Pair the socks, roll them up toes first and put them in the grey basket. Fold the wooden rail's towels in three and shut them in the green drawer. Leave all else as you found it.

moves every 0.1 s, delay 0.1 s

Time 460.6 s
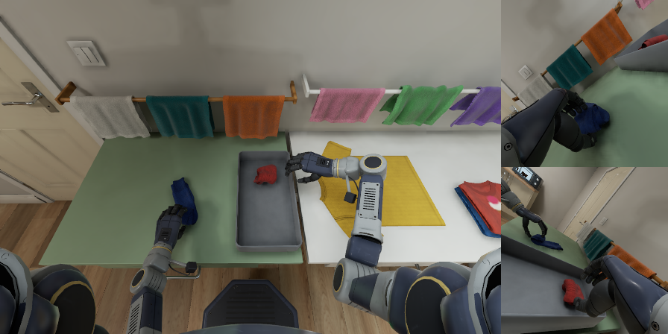C556 R542651340456588517418453532037t515521624i521573625m504573625r487573622l472576609e564630256 L443681311502581559497559420049t515484624i521420625m504419625r487420622l472417609e465620198 E500555

L500502502502500500500t501489498i500506499m500503499
L500502502503500500500t501485497i500508499m500504499r500504500l500504500
L500501502503500499500t501479495i500512498m500507499r500504500l500503500
L500501501502500499500t501483496i500510498m500507499r500504500l500504500
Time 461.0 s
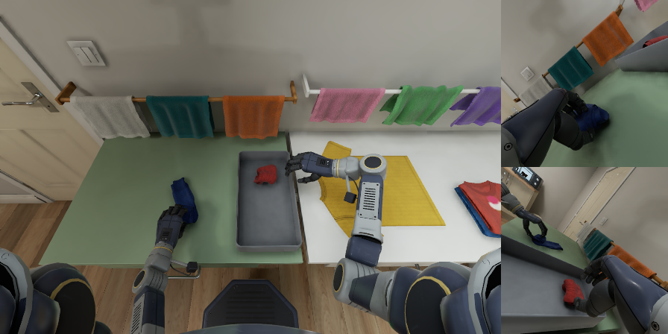C556 R542651340456588517418453532037t515521624i521573625m504573625r487573622l472576609e564630256 L443682313502578562497562422031t516472622i521428624m504423624r487425622l472423609e466621200 E500555

L500501500502500500500t501488497i500509499m500507499r500505500l500505500
L500501501t500493498i500507499m500506499r500506500l500506500
L500501501501500500500t500494499i500506499m500506500r500506500l500506500
L500501500502500500500t500494499i500506499r500505500
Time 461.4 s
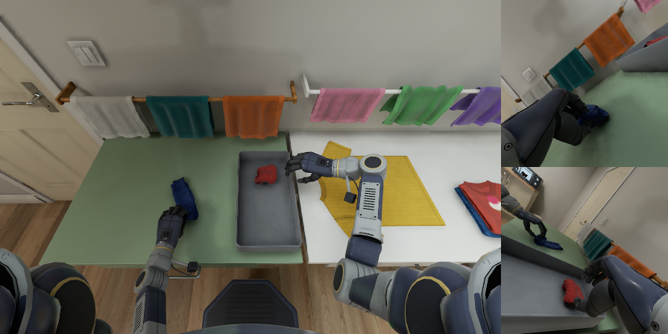C556 R542651340456588517418453532037t515521624i521573625m504573625r487573622l472576609e564630256 L443682314502577564497564423009t516459619i521437623m504433623r487433622l472431609e467622202 E500555

L500501500502500500500t501493499i499507499m500504500r500504500l500504500
L500501500502500500500t501493498i499508499m500504500r500504500l500504500
L500501499502500500500t501492497i499509498m500504499l500504500
L500501499502500500500t501491496i500510497m500504499r500503500l500503500
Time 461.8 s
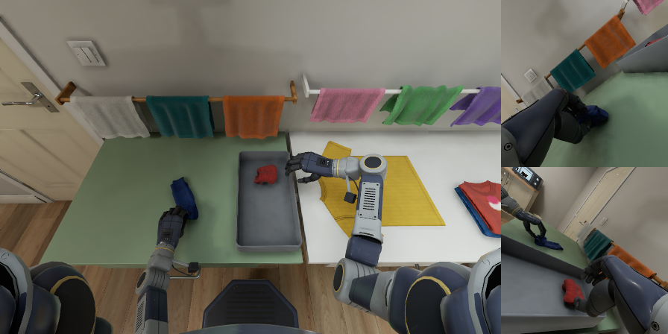C556 R542651340456588517418453532037t515521624i521573625m504573625r487573622l472576609e564630256 L443683314502575566497566425005t517458620i520438625m504437624r487438622l472436609e468622203 E500555

L499501499503500500500i500510497m501504499r500503500l500503500
L499501499503500500500
L500501499502500499500t501490496
L500500500502500499500i500510497m500504499r500501500
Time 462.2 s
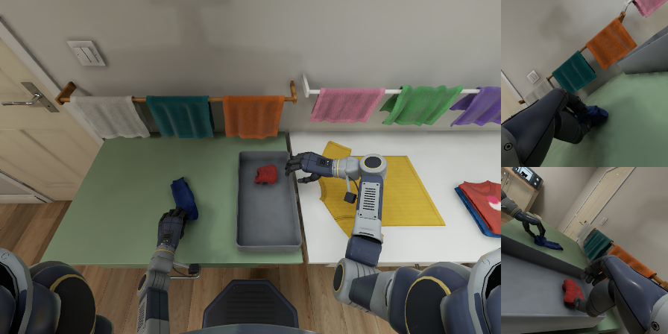C556 R542651340456588517418453532037t515521624i521573625m504573625r487573622l472576609e564630256 L443683314503572569497569428004t517457620i521438625m505438624r487440622l472439609e469623205 E500555

L500500500502500500500
L500500499i499511497r500501500l500501500
L500500499501500500500t500489496m500504499
Lr500501500
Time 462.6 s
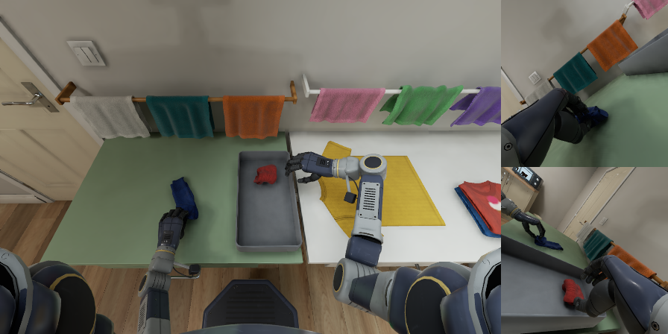C556 R542651340456588517418453532037t515521624i521573625m504573625r487573622l472576609e564630256 L443683314503571571497571429004t517458621i521438625m504439624r487441622l472440609e469623205 E500555

Lt501488496m500504499r500502500l501501500
Li500512496m500505498l501502500
Lt501487495
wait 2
Lr500501499
Li499513496
Lr500501500
hold
Lm500506498l500501500
Lt501486494
L500499499499500500500
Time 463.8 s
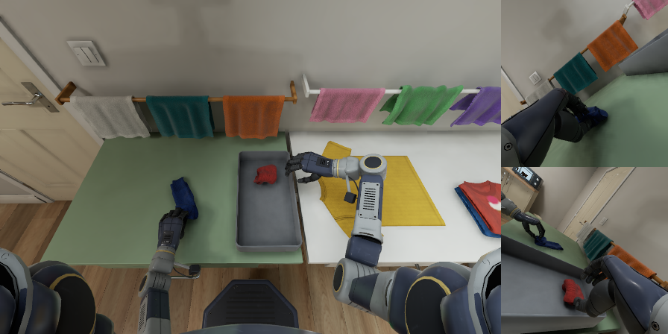C556 R542651340456588517418453532037t515521624i521573625m504573625r487573622l472576609e564630256 L443683314502571571497571429003t517458622i521439626m503440625r487444622l473442609e469623205 E500555

L500497500496500500500m501505498r500501500
L500494501492500500500
L500492502489500500500
L500491502488500501500
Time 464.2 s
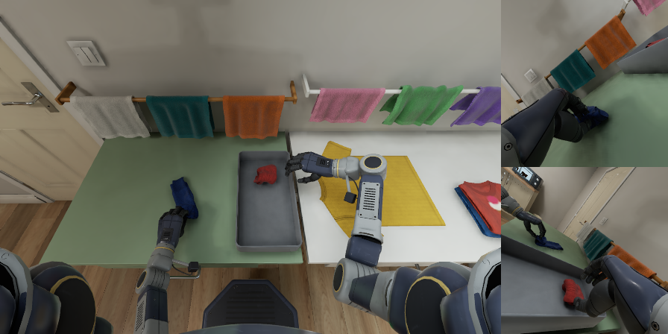C556 R542651340456588517418453532037t515521624i521573625m504573625r487573622l472576609e564630256 L443682314503577564497564423003t517458622i521439625m504440625r487445622l473443609e468622203 E500555

L500492502487500501500
L500492502487500500500
L501490504491500500500e470498495
L501491504494500500500i500513496e500501503
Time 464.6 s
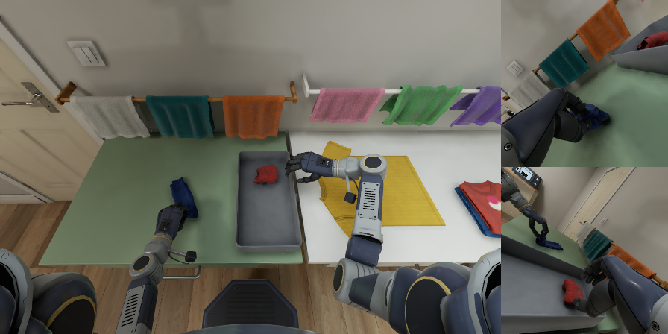C556 R542651340456588517418453532037t515521624i521573625m504573625r487573622l472576609e564630256 L443679315502587548496548413003t517458622i521439625m504440625r487445622l473443609e455620197 E500555

L500495503493499500500m500505498e515504507
L501497501493500500500t501485494e518505509
L501496502492500500500m500506498l500501500
L500494504488500501500r500501500
